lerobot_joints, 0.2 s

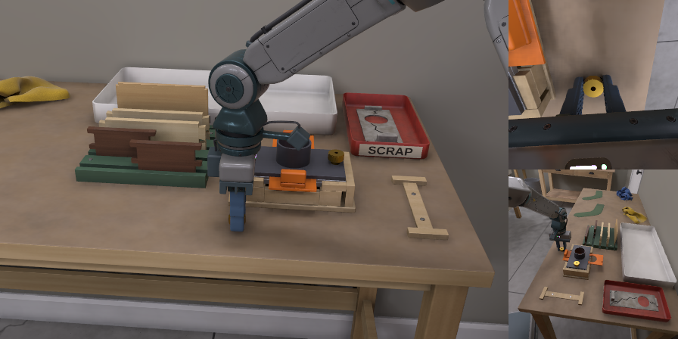R joints 4 41 42 101 -34 51 -18, 529 225 17, 1 0 -100, -94 33 -1, 25. Torso joints 434. Camera -186 422 496, 84 -26 -47, -29 -96 2
{"j1.pos": 4.4, "j2.pos": 41.0, "j3.pos": 41.9, "j4.pos": 100.8, "j5.pos": -34.2, "j6.pos": 51.3, "j7.pos": -18.2, "grip.pos": 22, "t1.pos": 433.8}

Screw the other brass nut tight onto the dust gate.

{"j1.pos": 4.5, "j2.pos": 40.8, "j3.pos": 42.1, "j4.pos": 100.7, "j5.pos": -34.1, "j6.pos": 51.5, "j7.pos": -18.5, "grip.pos": 13, "t1.pos": 433.9}
